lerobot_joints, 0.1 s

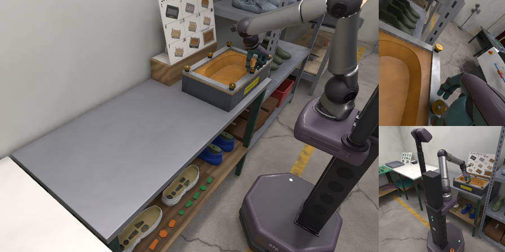R joints -47 26 -46 101 -16 76 119, 442 -36 958, 0 0 -100, -39 -92 0, 40, tips 15 19 124, 24 74 125, 6 74 125, -10 41 65, -21 39 60. Torso joints 600. Base. Camera 57 1066 1509, 42 -64 -64, -81 -59 7
{"j1.pos": -46.5, "j2.pos": 25.6, "j3.pos": -46.3, "j4.pos": 101.5, "j5.pos": -15.6, "j6.pos": 76.4, "j7.pos": 119.2, "grip.pos": 41, "thumb_x.pos": 15.0, "thumb_y.pos": 19.4, "thumb_z.pos": 124.4, "index_x.pos": 23.6, "index_y.pos": 73.7, "index_z.pos": 125.2, "middle_x.pos": 5.8, "middle_y.pos": 74.2, "middle_z.pos": 125.1, "ring_x.pos": -9.6, "ring_y.pos": 40.5, "ring_z.pos": 65.5, "little_x.pos": -21.2, "little_y.pos": 38.8, "little_z.pos": 59.6, "t1.pos": 600.2, "forward.pos": 0.0, "left.pos": 0.0, "turn_left.pos": 0.0}

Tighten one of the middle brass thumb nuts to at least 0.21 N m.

{"j1.pos": -50.4, "j2.pos": 18.0, "j3.pos": -45.2, "j4.pos": 109.4, "j5.pos": -26.3, "j6.pos": 65.5, "j7.pos": 110.3, "grip.pos": 41, "thumb_x.pos": 15.0, "thumb_y.pos": 19.0, "thumb_z.pos": 124.6, "index_x.pos": 23.9, "index_y.pos": 73.7, "index_z.pos": 125.2, "middle_x.pos": 5.2, "middle_y.pos": 74.0, "middle_z.pos": 125.1, "ring_x.pos": -9.6, "ring_y.pos": 40.6, "ring_z.pos": 65.7, "little_x.pos": -20.9, "little_y.pos": 38.8, "little_z.pos": 59.6, "t1.pos": 600.3, "forward.pos": 0.1, "left.pos": 0.0, "turn_left.pos": 0.0}
